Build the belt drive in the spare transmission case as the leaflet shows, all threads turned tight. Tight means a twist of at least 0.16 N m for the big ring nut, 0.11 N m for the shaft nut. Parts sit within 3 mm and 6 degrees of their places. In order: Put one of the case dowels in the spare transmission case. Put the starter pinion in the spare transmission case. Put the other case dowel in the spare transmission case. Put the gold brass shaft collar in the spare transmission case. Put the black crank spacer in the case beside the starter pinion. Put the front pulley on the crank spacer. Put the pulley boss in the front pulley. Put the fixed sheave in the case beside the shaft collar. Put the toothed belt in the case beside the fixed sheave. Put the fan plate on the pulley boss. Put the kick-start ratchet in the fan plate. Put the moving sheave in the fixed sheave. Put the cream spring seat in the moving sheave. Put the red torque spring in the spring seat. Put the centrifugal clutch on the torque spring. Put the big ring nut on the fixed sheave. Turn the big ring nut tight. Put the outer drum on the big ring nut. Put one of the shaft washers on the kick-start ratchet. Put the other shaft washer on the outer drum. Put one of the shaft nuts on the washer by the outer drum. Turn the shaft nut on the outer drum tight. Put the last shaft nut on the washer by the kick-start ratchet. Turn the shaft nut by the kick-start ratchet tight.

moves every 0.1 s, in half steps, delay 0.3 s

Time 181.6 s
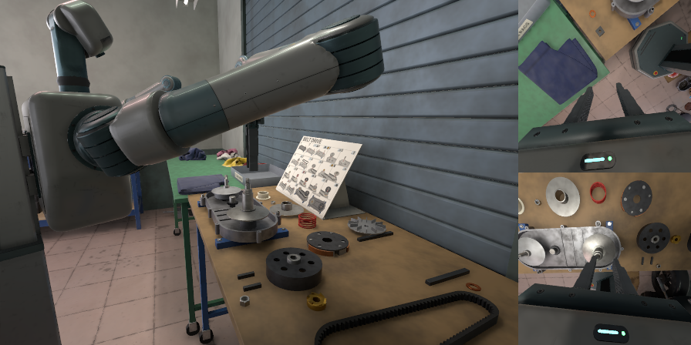C513 R494542436500600500514500401038e533482358 L401538554500600500483500401056e325506561

R561500427500576500500
R561498427499576498497
R559498429499576498500e483518442
R559500429499576498500e483520445
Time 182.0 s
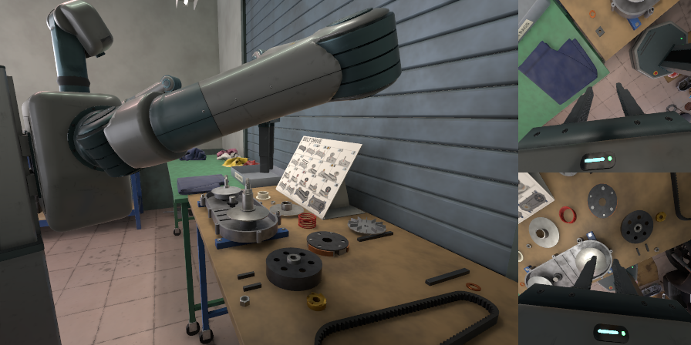C513 R505541424499600500469500405037e531486341 L401538554500600500483500401056e324506561

R562498429499576498500e482520448
R561500427500576500500
R561498427500576500500
R561500427500578500496
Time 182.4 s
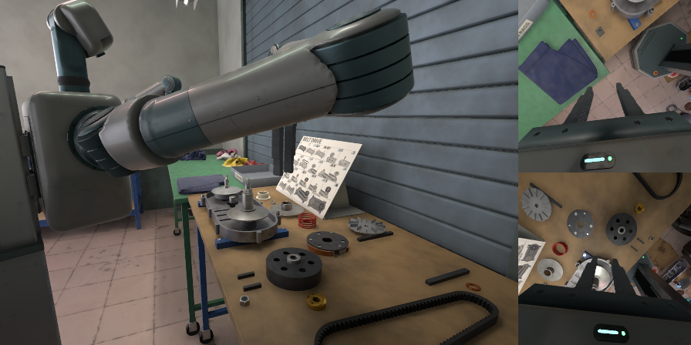C513 R515541412500600500430500429034e528491327 L401538554500600500483500401056e324506561

R561500427499576498500
R559500429497576499500
R560498430499576498500
R559498429499576498500
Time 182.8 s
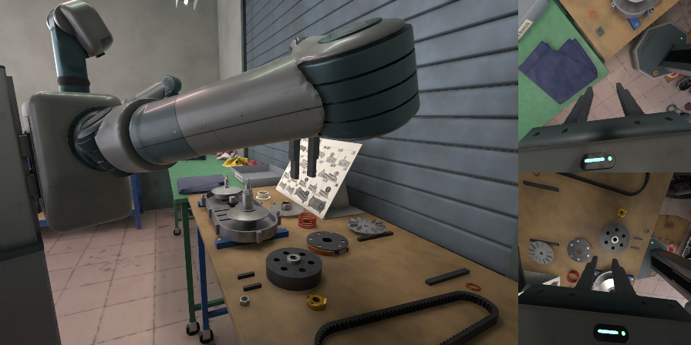C513 R526540400499600501406500467030e523498316 L401538554500600500483500401056e324506561

R561500427499576498500
R561500427500576500496
R561500427500576500500
R561500427500576500500
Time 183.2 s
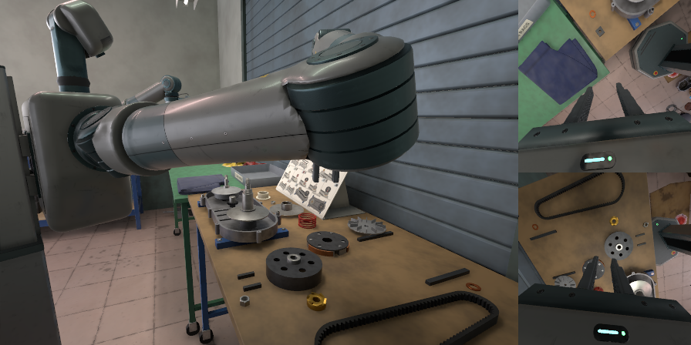C513 R536540388500600500401500513030e519504308 L401538554500600500483500401056e324506561

R561500427499576498500
R559500429497574499500
R553500437497566499500
R545500447499558498497
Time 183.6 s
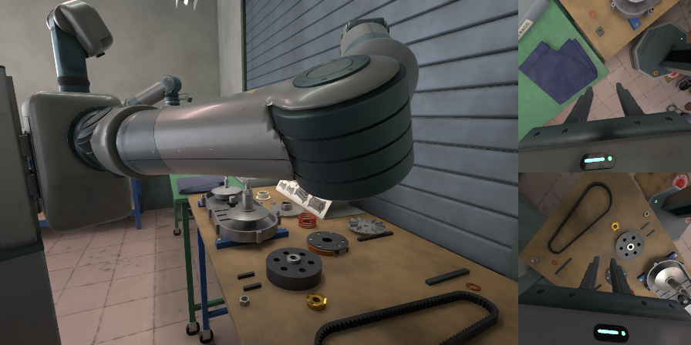C513 R547540377499600501417499555026e516508303 L401538554500600500483500401056e324506561

R539500453499550498500
R539510453499550498500e499496503
R541526452499550498500e497500499
R533544461500540500500
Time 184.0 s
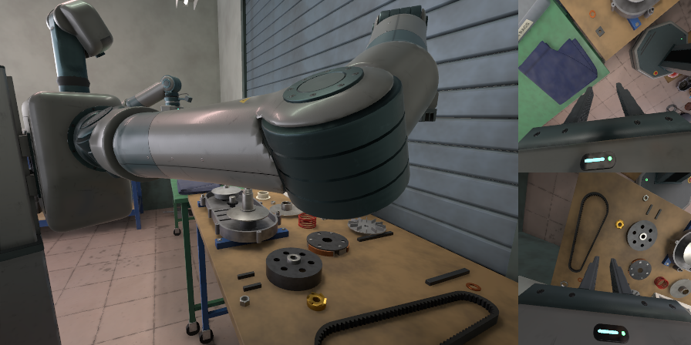C513 R555539367499600500442499582026e514511300 L401538554500600500483500401056e324506561

R519558474500524500500
R507554489
R501542495
R500528496
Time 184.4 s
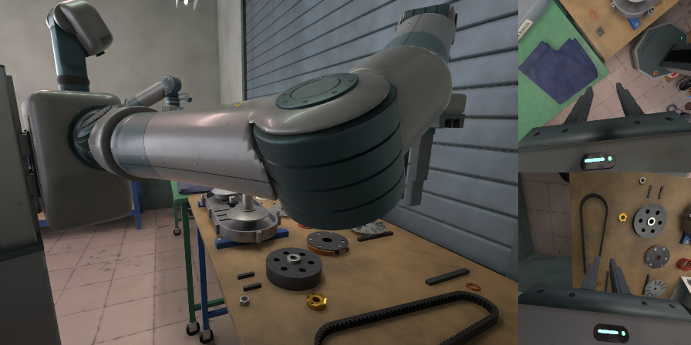C513 R562543359500600500472500596023e512512298 L401538554500600500483500401056e324506561

R501520497
hold
hold
hold
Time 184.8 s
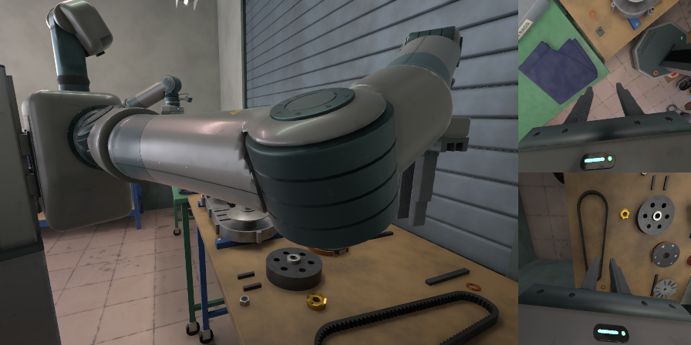C513 R563550357499600500476500597023e510515296 L401538554500600500483500401056e324506561

hold
hold
hold
R499504498
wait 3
R496526493
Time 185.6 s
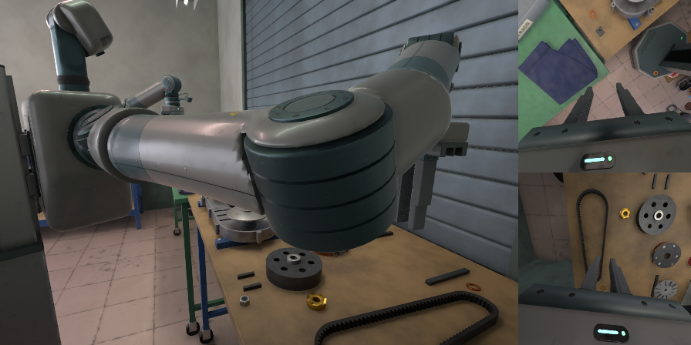C513 R564551357500600500476500597023e510515296 L401538554500600500483500401056e324506561

R490554492500498500500
R485586488500496500500
R483606487
R483616487502496499500
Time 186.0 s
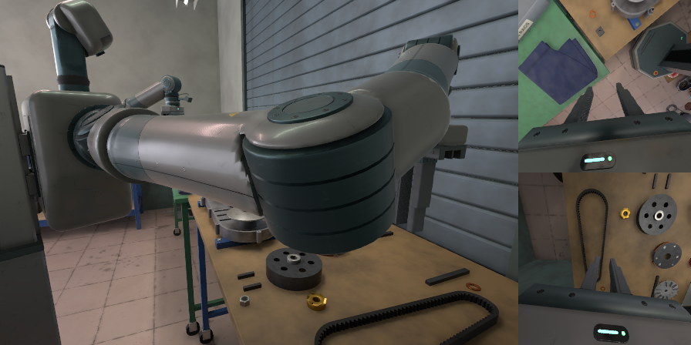C513 R563554357500600500476500597023e510515296 L401538554500600500483500401056e324506561

R483614487502496499500
R488596491
R491576494
R498552497
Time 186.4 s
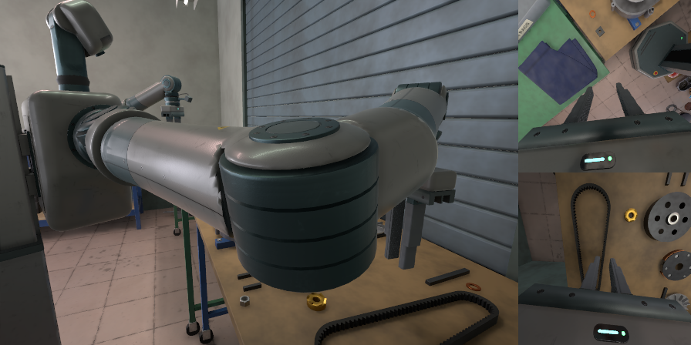C513 R561569356500600499474500597023e506519292 L401538554500600500483500401056e324506561

R500536496
R501522497
R501514497
hold
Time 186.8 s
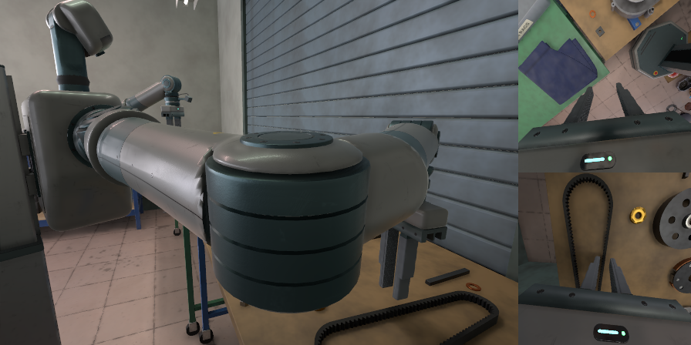C513 R559584355500600500473500596023e503521289 L401538554500600500483500401056e324506561

hold
hold
R500520496e512500512
R500538496e512502512
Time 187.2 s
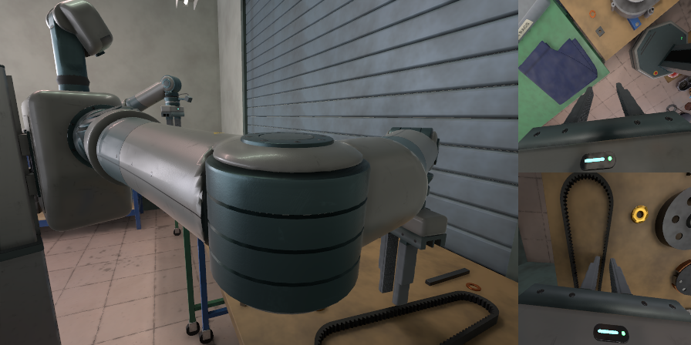C513 R559586355500600500473500596023e503521289 L401538554500600500483500401056e324506561

R500548496e511502510
R501542495500498500500
R500534496
R500524496
R501516497
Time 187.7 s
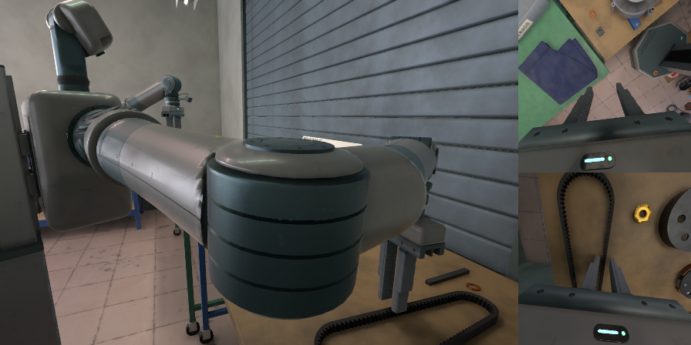C513 R559589355500600500473500596023e503522289 L401538554500600500483500401056e324506561

R501510497
R501506497
hold
R501504497500500500477
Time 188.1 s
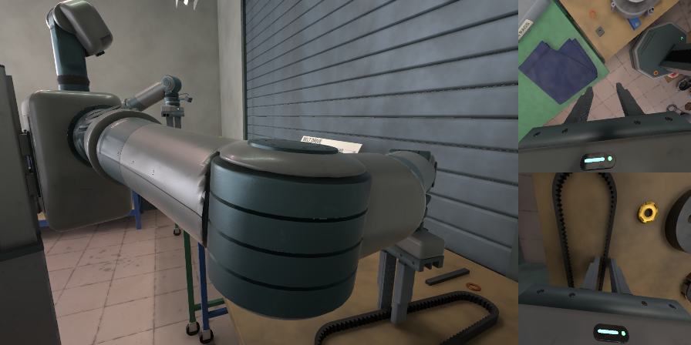C513 R559595355500600500472500596023e503522289 L401538554500600500483500401056e324506561

hold
hold
hold
hold
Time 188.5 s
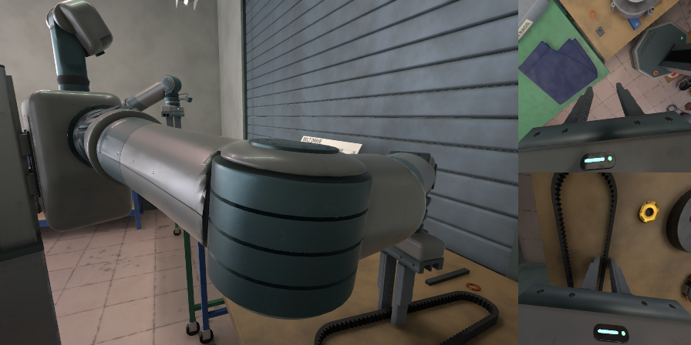C513 R559595355500600500472500596012e503522289 L401538554500600500483500401056e324506561

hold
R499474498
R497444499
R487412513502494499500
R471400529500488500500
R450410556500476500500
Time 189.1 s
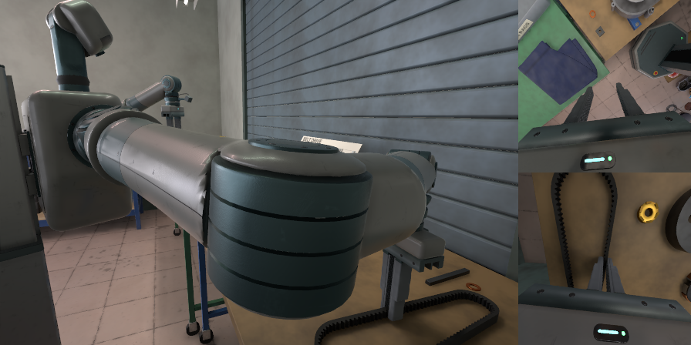C513 R559595355500600500472500596008e503522289 L401538554500600500483500401056e324506561

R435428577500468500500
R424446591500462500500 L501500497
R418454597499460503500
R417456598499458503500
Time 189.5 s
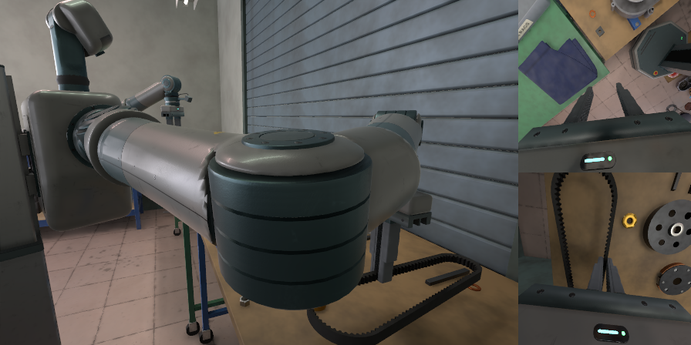C513 R554577361501600500464500593008e503521290 L401538554500600500483500401056e324506561

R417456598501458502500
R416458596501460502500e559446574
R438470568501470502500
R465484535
